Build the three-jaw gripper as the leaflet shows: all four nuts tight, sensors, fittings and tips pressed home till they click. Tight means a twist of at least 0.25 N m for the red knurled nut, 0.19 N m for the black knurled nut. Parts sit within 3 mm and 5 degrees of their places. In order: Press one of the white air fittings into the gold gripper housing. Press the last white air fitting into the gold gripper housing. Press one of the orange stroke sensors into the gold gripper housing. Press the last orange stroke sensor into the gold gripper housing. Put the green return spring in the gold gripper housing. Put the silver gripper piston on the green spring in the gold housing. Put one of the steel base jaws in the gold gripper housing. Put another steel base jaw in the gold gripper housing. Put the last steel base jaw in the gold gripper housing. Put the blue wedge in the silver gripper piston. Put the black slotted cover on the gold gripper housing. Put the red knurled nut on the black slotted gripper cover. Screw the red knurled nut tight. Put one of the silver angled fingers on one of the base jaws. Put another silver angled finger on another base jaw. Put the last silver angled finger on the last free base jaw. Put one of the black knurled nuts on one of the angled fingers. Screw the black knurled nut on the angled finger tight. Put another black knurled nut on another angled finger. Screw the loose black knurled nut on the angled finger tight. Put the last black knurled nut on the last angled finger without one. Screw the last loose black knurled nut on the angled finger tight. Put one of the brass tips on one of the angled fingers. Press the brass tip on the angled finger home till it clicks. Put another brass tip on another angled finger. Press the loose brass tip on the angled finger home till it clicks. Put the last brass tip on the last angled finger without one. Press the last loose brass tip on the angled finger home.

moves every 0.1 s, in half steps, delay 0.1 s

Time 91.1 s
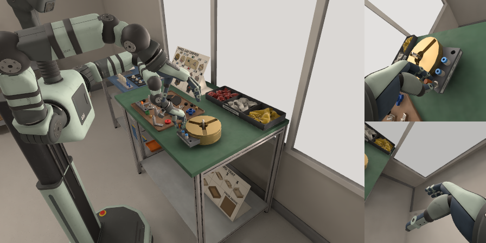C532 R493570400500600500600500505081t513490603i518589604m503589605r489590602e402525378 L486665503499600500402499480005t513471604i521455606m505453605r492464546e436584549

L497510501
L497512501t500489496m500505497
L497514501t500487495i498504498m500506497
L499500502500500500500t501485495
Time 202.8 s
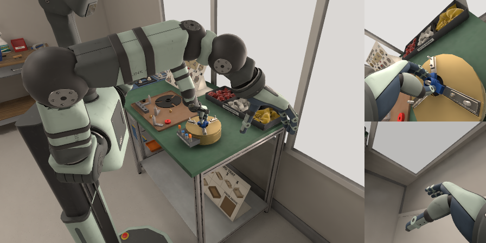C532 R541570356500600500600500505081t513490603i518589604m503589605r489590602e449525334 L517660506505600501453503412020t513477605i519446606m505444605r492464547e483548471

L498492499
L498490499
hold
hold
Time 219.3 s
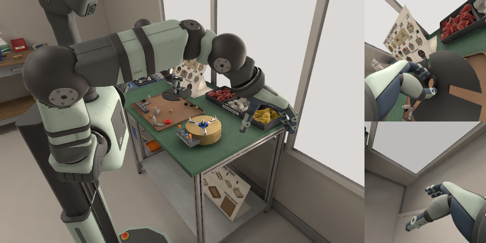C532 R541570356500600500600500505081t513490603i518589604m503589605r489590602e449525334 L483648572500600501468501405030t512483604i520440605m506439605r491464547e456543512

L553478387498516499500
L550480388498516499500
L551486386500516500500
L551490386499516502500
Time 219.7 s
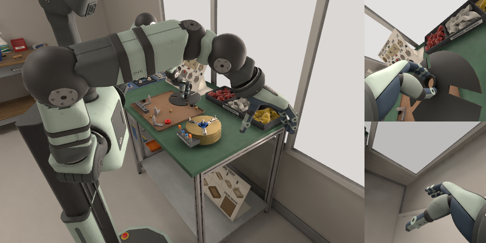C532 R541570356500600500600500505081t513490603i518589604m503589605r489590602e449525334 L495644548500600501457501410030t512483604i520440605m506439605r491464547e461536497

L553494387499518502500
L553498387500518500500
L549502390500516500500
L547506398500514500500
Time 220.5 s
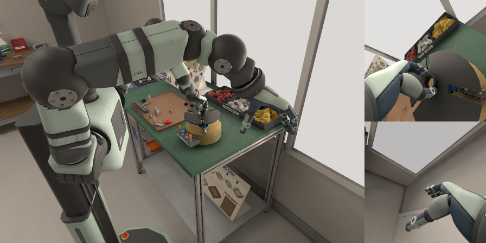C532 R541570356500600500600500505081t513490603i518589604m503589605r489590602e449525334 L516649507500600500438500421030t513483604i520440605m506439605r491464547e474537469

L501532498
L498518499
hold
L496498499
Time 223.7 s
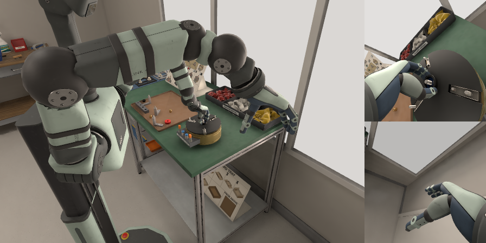C532 R541570356500600500600500505081t513490603i518589604m503589605r489590602e449525334 L517661506500600501440501420030t513483604i520440605m506440605r491464547e483548468

hold
hold
Lt501473492
hold
hold
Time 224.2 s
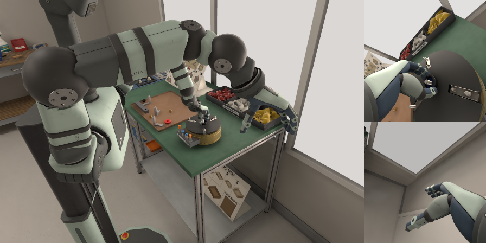C532 R541570356500600500600500505081t513490603i518589604m503589605r489590602e449525334 L517661506500600501440501420030t513483604i520440605m505440605r491464547e483548468

hold
L497500501
L498504499
L498506499
L496506499
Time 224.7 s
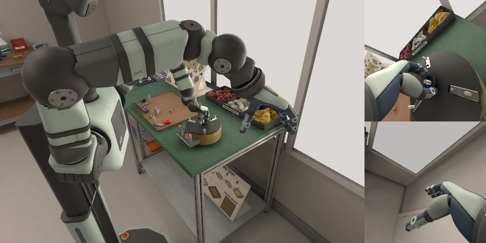C532 R541570356500600500600500505081t513490603i518589604m503589605r489590602e449525334 L517662506500600501440501420030t513483605i520441605m505440605r491464547e483548468

hold
L498496499
hold
hold
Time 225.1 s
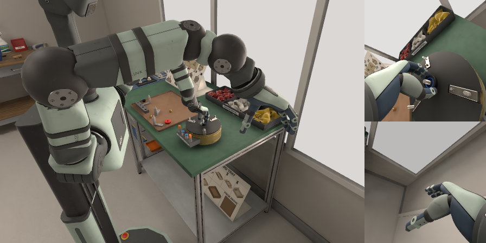C532 R541570356500600500600500505081t513490603i518589604m503589605r489590602e449525334 L517662506500600501440500420030t513483605i520441605m505440605r491464547e483549468

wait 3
L496498501t500484496i499507498m500508497
Lt500499500i500501500m500501500
L497494501t500501500i500499500m500499500
L497490501
L496486499t500500499i500499500m500499500
L496480499t500500499
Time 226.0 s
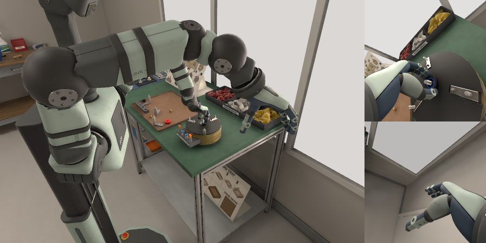C532 R541570356500600500600500505081t513490603i518589604m503589605r489590602e449525334 L517661506500600501440501420034t513485605i521439605m505438605r491464547e483548469

L498472499t500504500i500496500m500496500r500500501
L497466501500498500500t500507500i500492500m500492500r500501504
L489458507500494500500m500493500
L478456516500490500500i499495500m500496500r500501504
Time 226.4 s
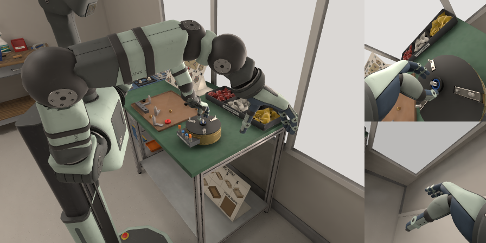C532 R541570356500600500600500505081t513490603i518589604m503589605r489590602e449525334 L516654506500600501441501420043t513489604i521434605m505433605r491465549e480544468

L456466532498480499500r501501505
L434482547498470499500
L419492559500462500500r500501503
L413498566500456500500r500500502
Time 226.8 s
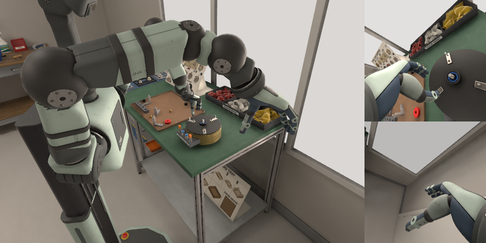C532 R541570356500600500600500505081t513490603i518589604m503589605r489590602e449525334 L505648514500600500456500410048t513491604i520431605m506431605r492466554e474537470

L410506567500456500500
L408512566500456500500t500499500
L411520565501456503500
L411528563499456502500
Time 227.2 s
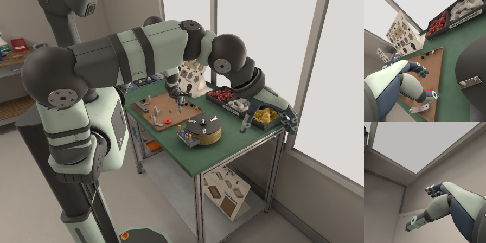C532 R541570356500600500600500505081t513490603i518589604m503589605r489590602e449525334 L486650528500600500488500401048t513491604i520431605m506431605r492466556e472537479

L416534563500458500500
L419540559502460501500
L439556543502472501500
L465570524500484500500
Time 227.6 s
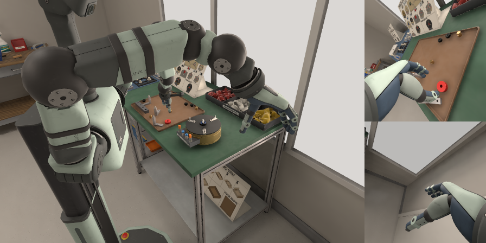C532 R541570356500600500600500505081t513490603i518589604m503589605r489590602e449525334 L468659541500600500518500402048t513491604i520431605m506431605r492466556e474544492

L484568509500492500500
L496558501
L499540497
L499522497
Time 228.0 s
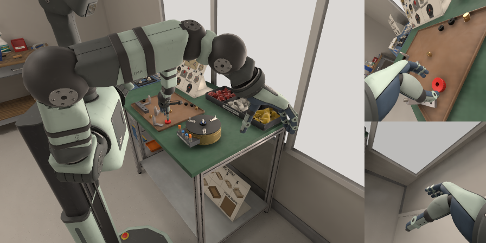C532 R541570356500600500600500505081t513490603i518589604m503589605r489590602e449525334 L465673544499600500524500403048t513491604i520431605m506431605r492466556e480558499

hold
L498502499
hold
hold
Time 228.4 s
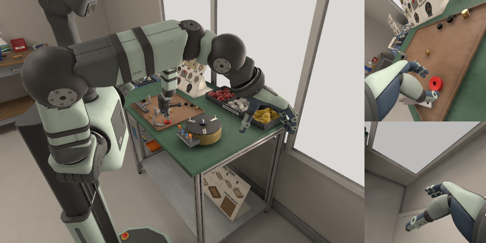C532 R541570356500600500600500505081t513490603i518589604m503589605r489590602e449525334 L465675543499600500523501403048t513491604i520431605m506431605r492466556e481562500

hold
hold
L499498497
hold
L499498497
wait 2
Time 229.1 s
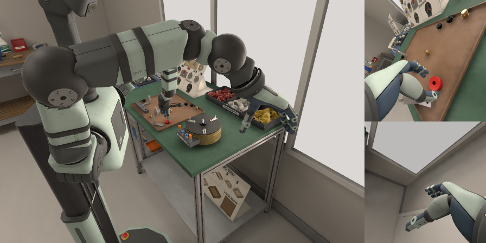C532 R541570356500600500600500505081t513490603i518589604m503589605r489590602e449525334 L465675543499600500523500403048t513491604i520431605m506431605r492466556e482562500

hold
L497504501
L497510501
L497518501
L497522501500502500500
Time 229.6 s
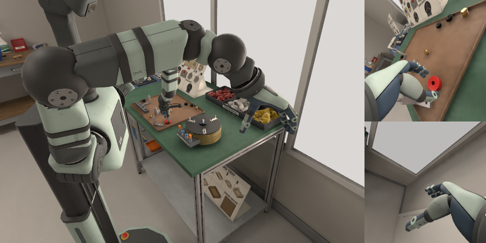C532 R541570356500600500600500505081t513490603i518589604m503589605r489590602e449525334 L465677543499600500523501403048t513491604i520431605m506431605r492466556e482563500

L498520499
L500514500
hold
hold
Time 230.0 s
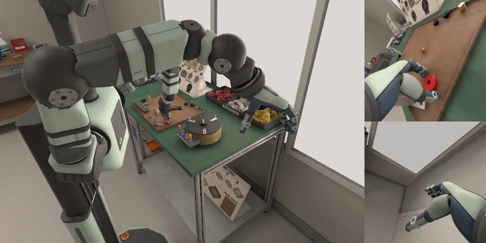C532 R541570356500600500600500505081t513490603i518589604m503589605r489590602e449525334 L465681544499600500522501403048t513491604i520431605m506431605r492466556e483568501

hold
Lt500496500i500504500m500504500
Lt500495500i500505500m500505500
Lt500495500i500505500m500505500
Lt500496500i500505500m500505500
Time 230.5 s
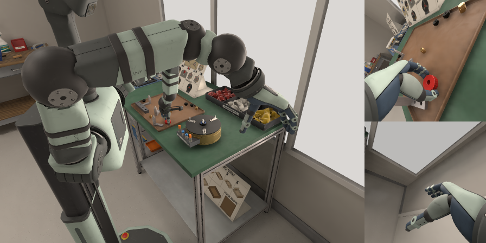C532 R541570356500600500600500505081t513490603i518589604m503589605r489590602e449525334 L465680544499600500522501403041t513488604i520434605m505434605r492466556e483568501

Lt500496500i500505500m500505500
Lt500496500m500505500
Li500504500m500505500
Lt499500500i501500500m500501500
Lt500493499i500502500m500503499r500500499
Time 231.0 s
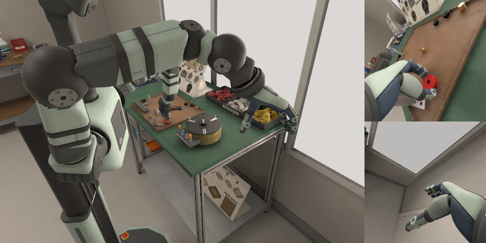C532 R541570356500600500600500505081t513490603i518589604m503589605r489590602e449525334 L465680544499600500522501403033t513485604i520439605m505439606r492466556e483567501

Lt501486498i499505499m500506498r500500497
Lt501482496i499508498m500508497
hold
Lt501483496i499509498m499510497r500500498
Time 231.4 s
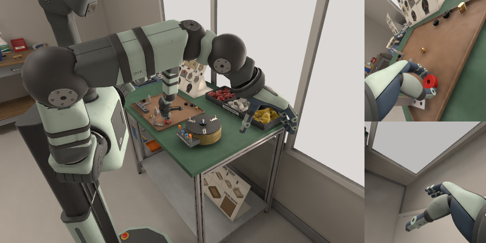C532 R541570356500600500600500505081t513490603i518589604m503589605r489590602e449525334 L465680544499600500522501403031t513483604i520440605m506440605r492466553e483567501

Lr500500498
Lr500500498
Lr500500498
hold
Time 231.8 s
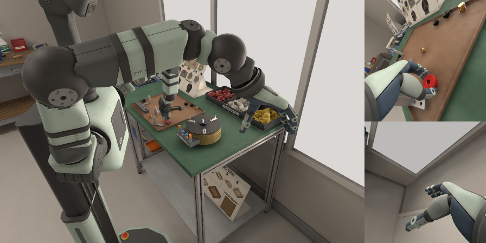C532 R541570356500600500600500505081t513490603i518589604m503589605r489590602e449525334 L465681544499600500522501403030t513483604i520440605m505440605r492466551e483568501

Lr500500498
L498496499
L498492499
L498488499r500499498
L498482499
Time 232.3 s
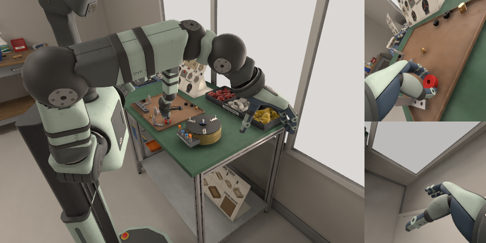C532 R541570356500600500600500505081t513490603i518589604m503589605r489590602e449525334 L465680544499600500522501403030t513483604i520440605m505440605r492466549e483567501

L497476497
L497466497
L498456499
L498442499
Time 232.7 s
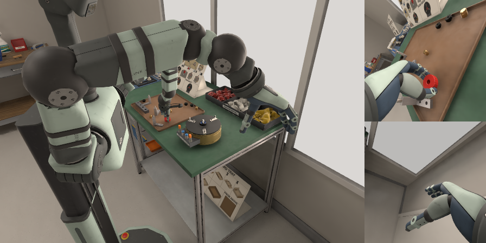C532 R541570356500600500600500505081t513490603i518589604m503589605r489590602e449525334 L465675544499600500522500403030t513483604i520440605m505440605r492465547e481562500

L501422496
L520416484500494500500
L551426460500488500500
L577440439500484500500
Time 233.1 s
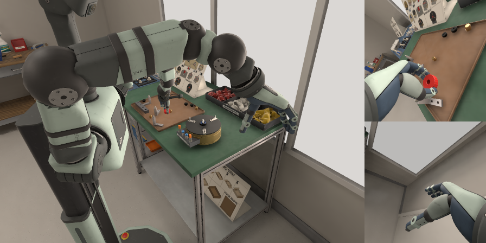C532 R541570356500600500600500505081t513490603i518589604m503589605r489590602e449525334 L467660542500600500524500403030t513483604i520440605m505441605r492465547e475547494

L591452429500482500500
L594464428500482500500
L594472426500480500500
L594482428500480500500t500483496r500499500
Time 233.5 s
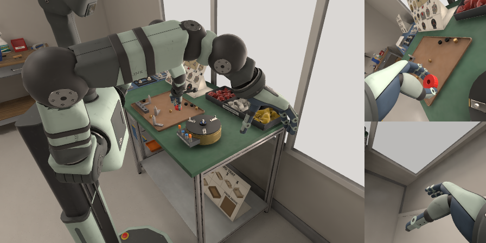C532 R541570356500600500600500505081t513490603i518589604m503589605r489590602e450525334 L487649528500600500537500407030t513483604i520440605m505441605r492465547e476540476

L591488429498482499500
L585494434498482499500
L575502441500484500500
L557514456500488500500
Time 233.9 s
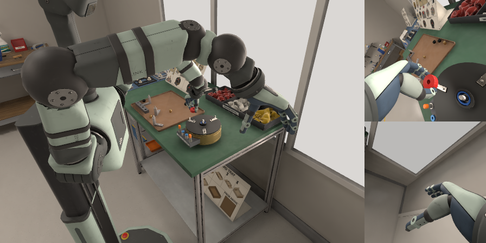C532 R541570356500600500600500505081t513490603i518589604m503589605r489590602e449525334 L507646513501600500550500413030t512483604i520440605m505441605r492464547e480544466

L534528473
L514532490500498500500
L503526497
L498516499
